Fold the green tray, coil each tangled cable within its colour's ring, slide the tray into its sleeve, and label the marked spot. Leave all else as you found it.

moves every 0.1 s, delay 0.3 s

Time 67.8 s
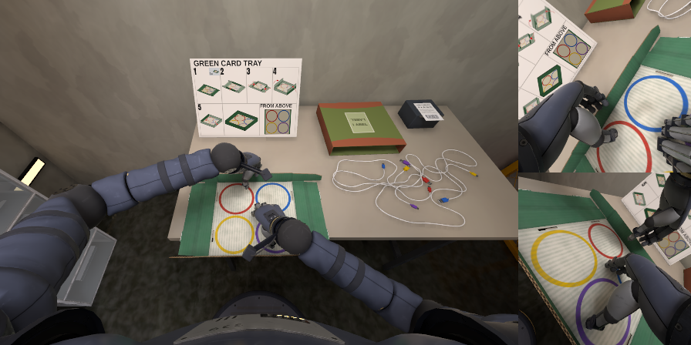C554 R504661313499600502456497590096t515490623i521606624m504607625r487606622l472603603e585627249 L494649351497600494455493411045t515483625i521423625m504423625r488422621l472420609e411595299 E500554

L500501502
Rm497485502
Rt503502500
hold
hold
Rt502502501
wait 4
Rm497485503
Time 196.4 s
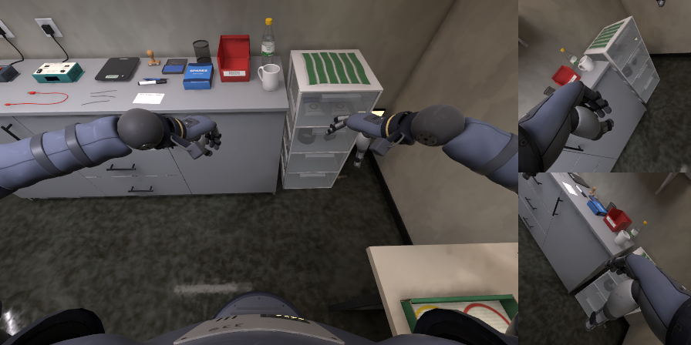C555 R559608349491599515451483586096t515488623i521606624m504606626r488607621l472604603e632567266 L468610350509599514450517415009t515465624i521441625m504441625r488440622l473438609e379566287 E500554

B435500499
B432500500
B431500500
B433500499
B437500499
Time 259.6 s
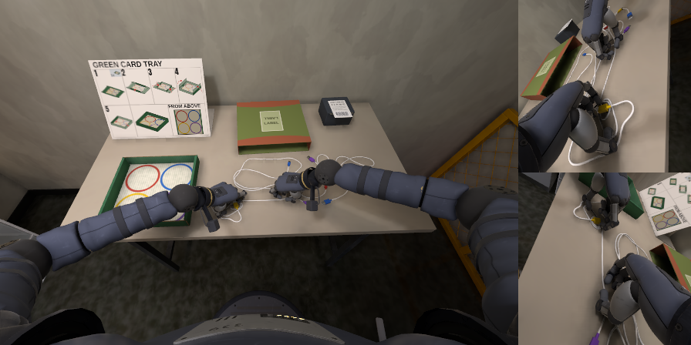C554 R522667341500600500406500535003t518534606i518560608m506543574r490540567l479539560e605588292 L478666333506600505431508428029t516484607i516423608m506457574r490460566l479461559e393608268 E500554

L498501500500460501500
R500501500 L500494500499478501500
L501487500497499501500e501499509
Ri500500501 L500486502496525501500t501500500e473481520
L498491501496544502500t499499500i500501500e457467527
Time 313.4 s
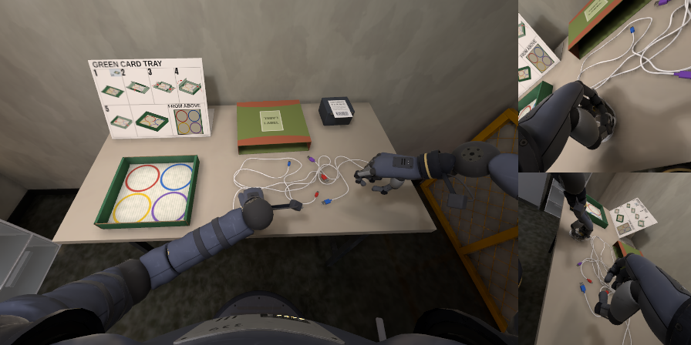C554 R575626328484598507410482540008t517530606i518564608m506543574r490540566l479539560e637558250 L499663330500600500516500401000t518461606i519446607m507456566r490458559l478459553e431625269 E500554

Lt500503500m500500502r500501503l500500502
Li500499500m500500504r500500501
Lr500500501
Ll501500501
hold
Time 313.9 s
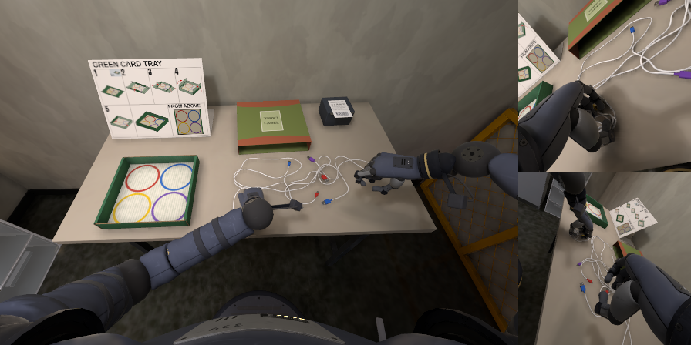C554 R575626328484598507410482540008t517530606i518564608m506543574r490540566l479539560e637558250 L499663330500600500516500401010t517471607i518435608m507456572r490460565l478460558e431625269 E500554

hold
Ll500501501
hold
L499494500500502500500t499508501i499493500
L499483500500506500500t498513501i499487500
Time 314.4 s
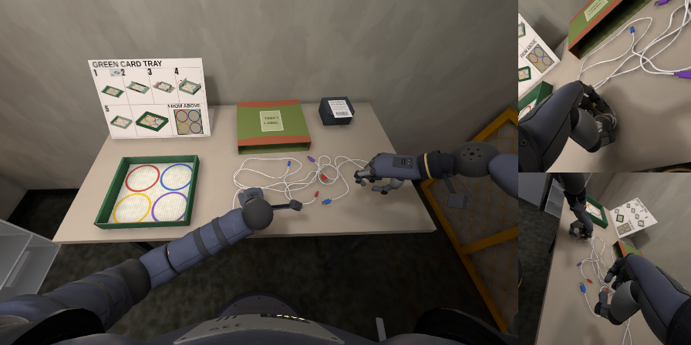C554 R575626328484598507410482540008t517530606i518564608m506543574r490540566l479539560e637558250 L499663330500600500516500401011t517471607i518435608m507456574r490460566l479461559e431625269 E500554

L493474500500516500500
L481470501500531500500t499506499
L468473501500543500500e430468512
L461480500500548500500e422457509
L460488499499546499500i499500500
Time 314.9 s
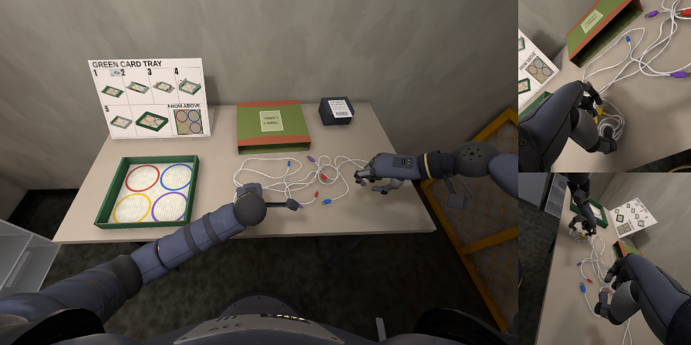C554 R575626328484598507410482540008t517530606i518564608m506543574r490540566l479539560e637558250 L495654330499600500492500400029t515484607i517422608m507456574r490460566l479461560e421621272 E500554

L464492500499541499500
L470494501499534499500
L477497501500527499500
L484499501500518499500
L491500501
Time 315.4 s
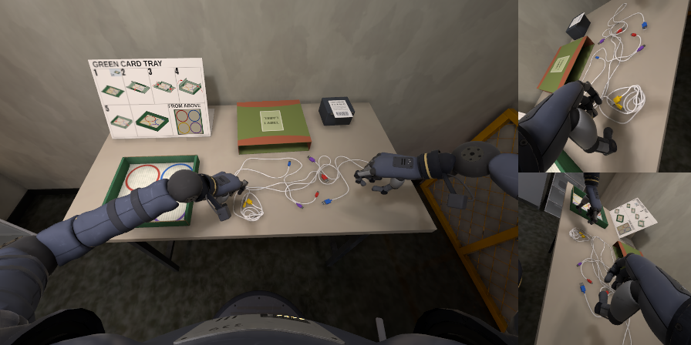C554 R575625328484598507410482540008t517530606i518564608m506543574r490540566l479539560e638558250 L479647330499600500428500431030t515484607i516422608m507456574r490460566l479461560e393603275 E500554

L497500500499502500500
hold
L501500500500500500500
L502503502500504500500t501493500i501507500
L504508507500512500500t502488500i502511500
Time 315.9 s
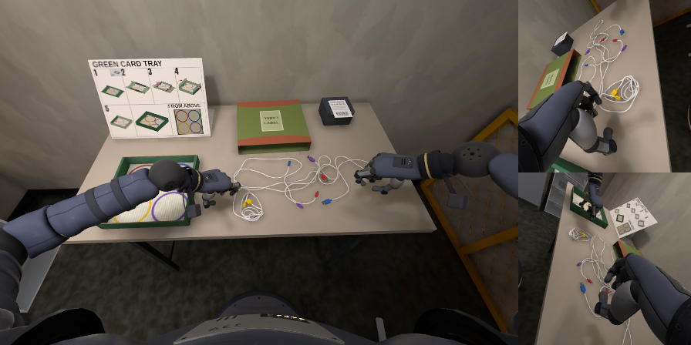C554 R575626328484598507410482540008t517530606i518564608m506543574r490540566l479539560e638558250 L473647330500600500415500448030t515484607i516422608m507456574r490460566l479461560e385594275 E500554

L506513513500521500500i502512500
L508516518500527500500t501492500i501511500
L510519519500530500500i500505500
L510520520500533500500i500503500
L510519520500533500500t500503499i500502499
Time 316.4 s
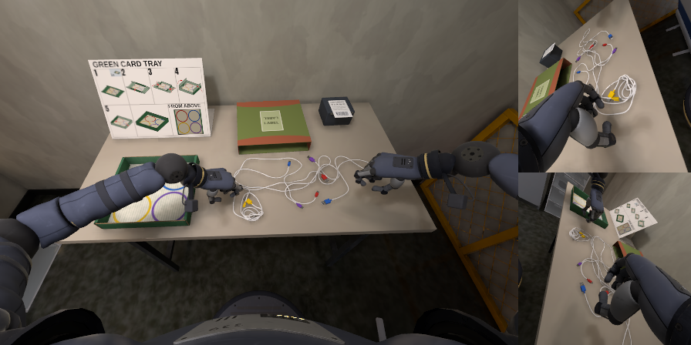C554 R575625328484598507410482540008t517530606i518564608m506543574r490540566l479539560e638558250 L475651334500600500405500468013t517473607i518434608m507456574r490460566l479461560e388594280 E500554

L510517518501530500500t500502498i501505498m500500498r500500498l500499498
L508513513501523500500t500497500i500501500m500501500r500500499l500499500
L504506506501512500500t500498500i500501500m500500499
L500502501i499498501m500500501r500500501l501500501
L498500500i500500499
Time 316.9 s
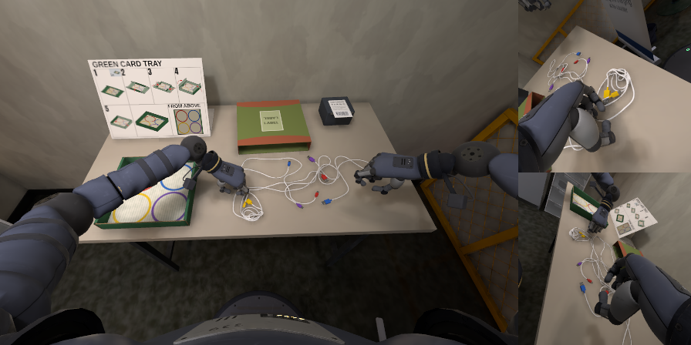C554 R575626328484598507410482540008t517530606i518564608m506543574r490540566l479539560e637558250 L480661344500600500403500523009t517472606i518440607m507456573r490460565l478461559e405596294 E500554

Lt501497499i501502499m500500499r500500499l500500499
Lt501500500i500501500m499500500r500500501l500501500
Lt500498500i500502500m500500499r500500499l500500499
L500500501i499498501m500500501r500500501l500500501
hold
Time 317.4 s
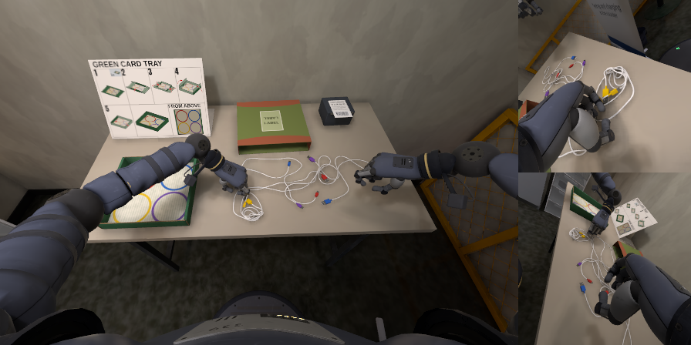C554 R575625328484598507410482540008t517530606i518564608m506543574r490540566l479539560e638558250 L481662345500600501404500529005t518468606i519441607m507456573r490460565l479461559e410597297 E500554

hold
L500499500
hold
L500500500
L500506500
L500511500
L500513499
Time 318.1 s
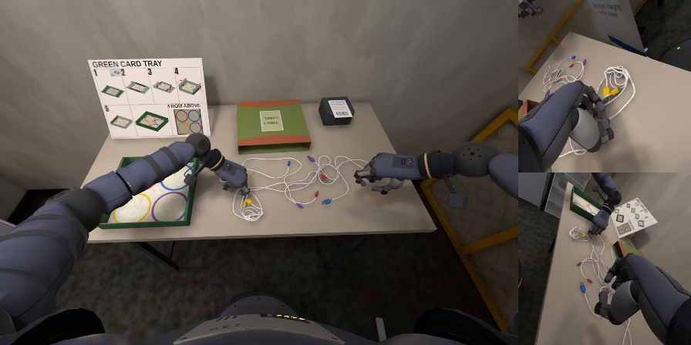C554 R575626328484598507410482540008t517530606i518564608m506543574r490540566l479539560e637558250 L481662345500600501404500529004t518467606i518439608m506456574r490460566l478461560e409596297 E500554

L500511500
L500507499
hold
hold
hold
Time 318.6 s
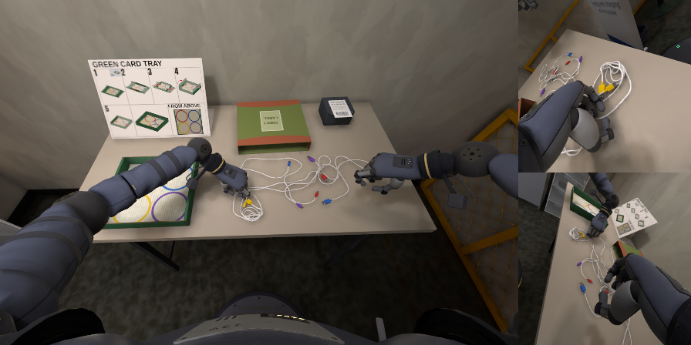C554 R575626328484598507410482540008t517530606i518564608m506543574r490540566l479539560e637558250 L481666345500600501404500529004t518467606i518439607m506456574r490460566l478461560e411598296 E500554

Lt500495501i500504501
hold
L499502500t500496500i500504500
Li501505500
hold
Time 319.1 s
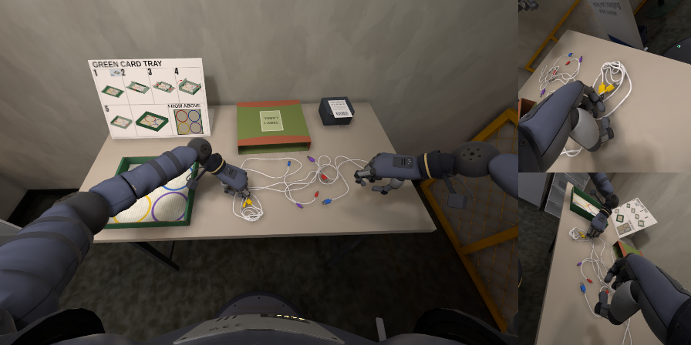C554 R575626328484598507410482540008t517530606i518564608m506543574r490540566l479539560e637558250 L481666345500600501404500529001t517465607i518441608m506456574r490460566l478461560e411599296 E500554

Lt500499500i501504500
Lt500498500i500504500
Lt500497500i500504500
Lt500496500i500504500
Lt500496500i501504500
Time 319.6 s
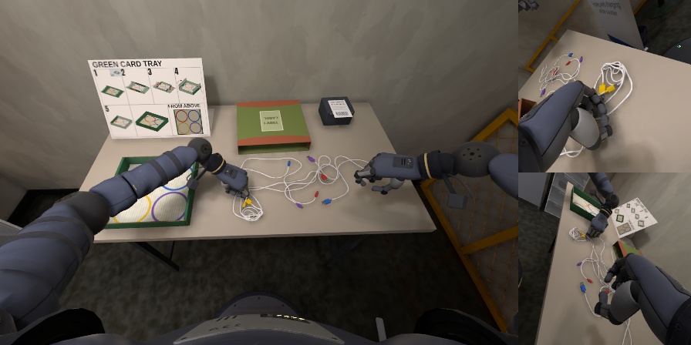C554 R575626328484598507410482540008t517530606i518564608m506543574r490540566l479539560e637558250 L481666346500600501404500529000t518462606i519446608m506456574r490460566l478461560e411599296 E500554

Lt500495500i500501500
Lt500498499i500502499
Lt501496497i501505497m500500498r500500498l501500498
Lt501496497m500500497r500500497
Lm500500497r500500497l501500497
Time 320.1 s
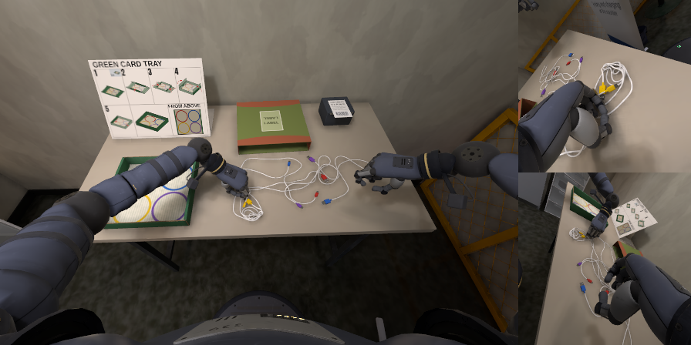C554 R575626328484598507410482540008t517530606i518564608m506543574r490540566l479539560e637558250 L481666346500600501404500529000t517459608i519447609m506456574r490460566l478461560e411598296 E500554

Lt500495497m500500497r500500497
Lm500500497r500500497l500500497
Lm500500497r500500497
Lm500500497r500500497l500500498
L498500499m500500497l500499498
L499493499499503500500m500500497r500499498
L502487499500510500500m500499498l500499498
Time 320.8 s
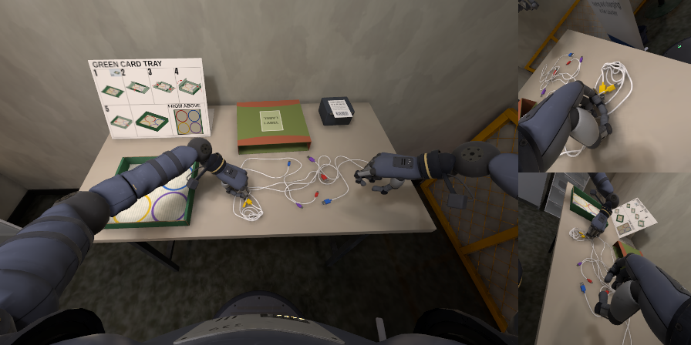C554 R575626328484598507410482540008t517530606i518564608m506543574r490540566l479539560e637558250 L481666346500600501404500529000t518460607i520447608m507456569r490460561l479461555e412598296 E500554

L509487498500526500500
L514493496500541501500r500499499l500499499
L519496495500549500500e552485528
L519498495500551500500r499499499e557484525
L518498495500552501500e561485519
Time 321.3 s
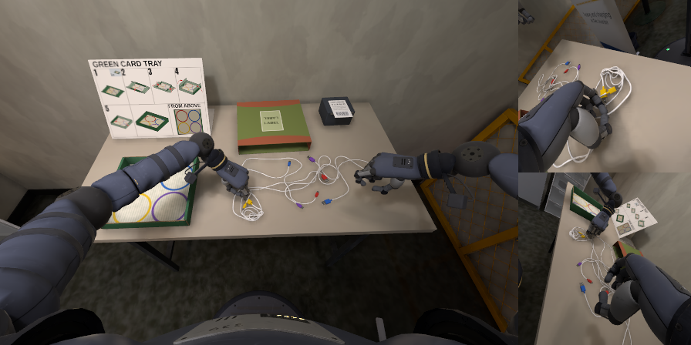C554 R575625328484598507410482540008t517530606i518564608m506543574r490540566l479539560e638558250 L483662345500600500415500553000t518460607i520447608m507455565r490459558l478459552e420596302 E500554

L516500494500551501500e559487512
L513502494500545501500r500499500
L509504494500535500500
L505503497500519500500
L501501499
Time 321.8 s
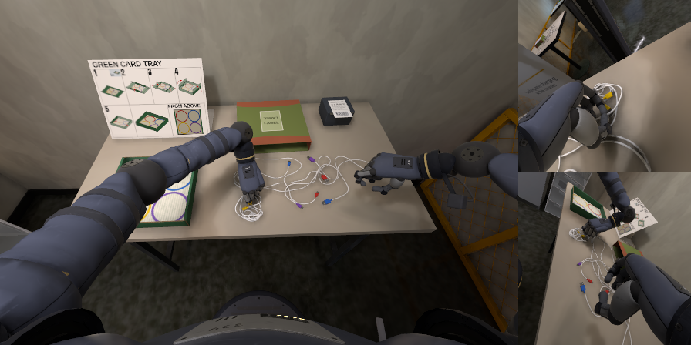C554 R575626328484598507410482540008t517530606i518564608m506543574r490540566l479539560e637558250 L491662342500600500483500598000t518460607i520447608m507455565r490458557l478459552e444589310 E500554

hold
L499500500500500500500
L500500500
hold
hold
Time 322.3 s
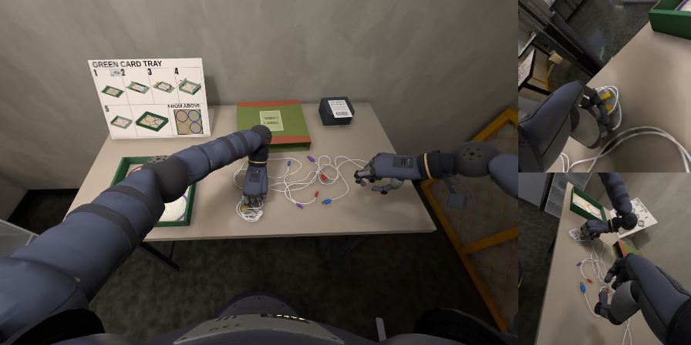C554 R575626328484598507410482540008t517530606i518564608m506543574r490540566l479539560e638558250 L494663341500600500515500599000t518460607i520447608m507455565r490457557l478459552e453588310 E500554

hold
Lt500497498i500503498m500501501r500500501l501501501
Lt500504499i499496499m500501505r500500503l500500501
Lt499510499i498489499m500502508r500502506l501502505
Lt500511501i498488500m500502505r500501504l500501504
Lm500501503
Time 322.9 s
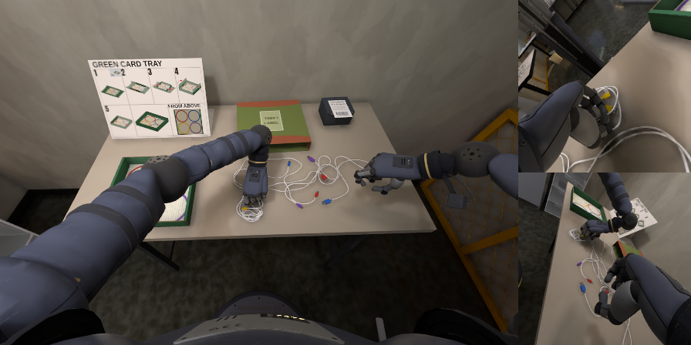C554 R575626328484598507410482540008t517530606i518564608m506543574r490540566l479539560e638558250 L494663341500600500515500599000t518460607i520447608m507455565r490458558l478459552e453588310 E500554

Lt500503500m500499502r500500502l500500502
Lm500499502
Lr500500502l500500502
hold
Lr500501501
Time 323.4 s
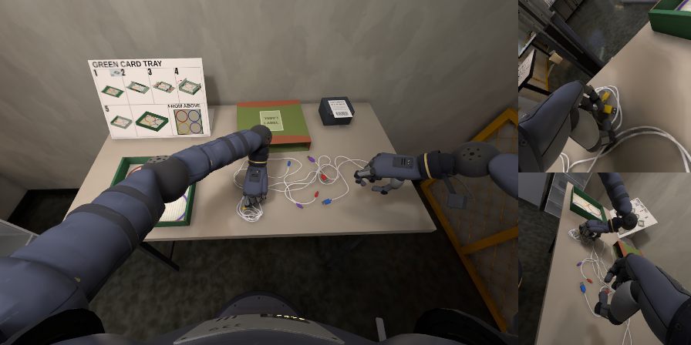C554 R575626328484598507410482540008t517530606i518564608m506543574r490540566l479539560e638558250 L494663341500600500515500599009t518471607i517435608m507458573r490459563l478460557e453588310 E500554

Lr500501501
Ll501501501
hold
Lt500502500i500499500
L500492500500499500500t500503500i500498500
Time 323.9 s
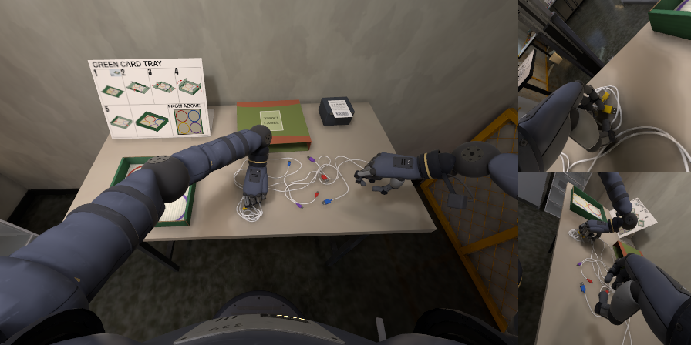C554 R575626328484598507410482540008t517530606i518564608m506543574r490540566l479539560e637558250 L494663341500600500515500599010t517471606i517435608m507457574r490460566l478460559e453588310 E500554

L500482499500497500500
L496480493500488500500
L490483484500478500500
L484489475500471500500e439510491
L481493470500467500500e435511483
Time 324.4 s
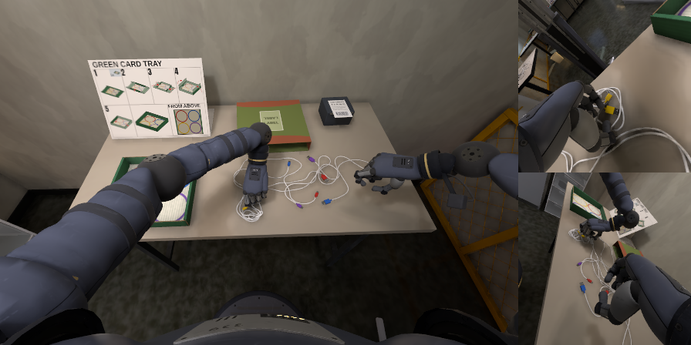C554 R575626328484598507410482540008t517530606i518564608m506543574r490540566l479539560e637558250 L494658340500600501511499599013t517473606i517433608m507457574r490460566l479461560e447587311 E500554

L482496469499468499500e439512477
L484498471499471499500
L489499480499481500500
L496499492499492500500
hold
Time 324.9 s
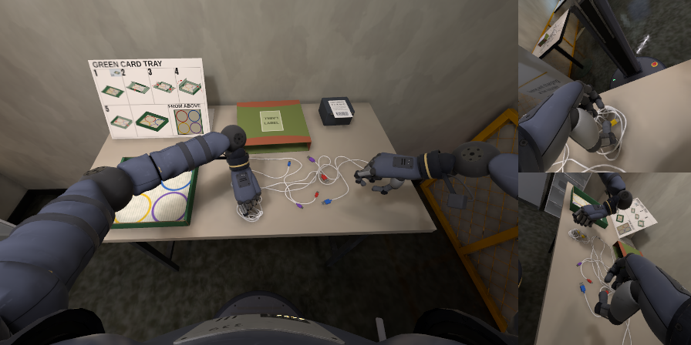C554 R575626328484598507410482540008t517530606i518564608m506543574r490540566l479539560e638558250 L487653328500600501464499593014t517474606i517433608m507457574r490460566l479461560e421592305 E500554

hold
L504503500500514500500
L507506500500529500500
L511507500500541500500
L512508500500545500500
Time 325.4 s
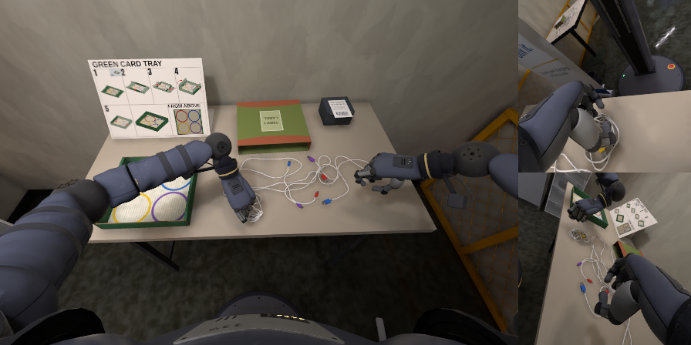C554 R575626328484598507410482540008t517530606i518564608m506543574r490540566l479539560e637558250 L484653323500600500448500585014t517474606i517433608m507457574r490460566l479461560e412594300 E500554

L512507499500543500500
L509506499500535500500e532488513
L505503500500521500500
hold
hold
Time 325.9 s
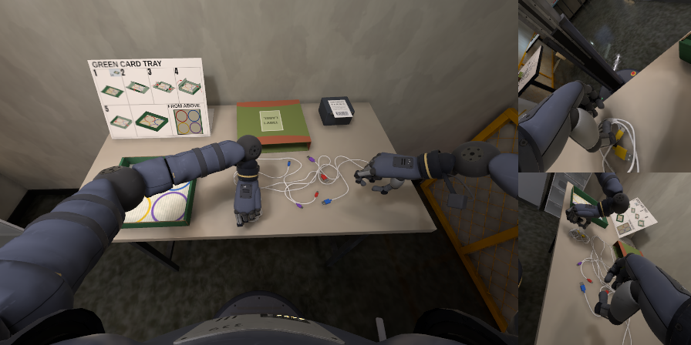C554 R575626328484598507410482540008t517530606i518564608m506543574r490540566l479539560e637558250 L489657323500600500514500599014t517474606i517433608m507457574r490460566l479461560e431592308 E500554

hold
L499511498
L498522498
L498524498
L498518499
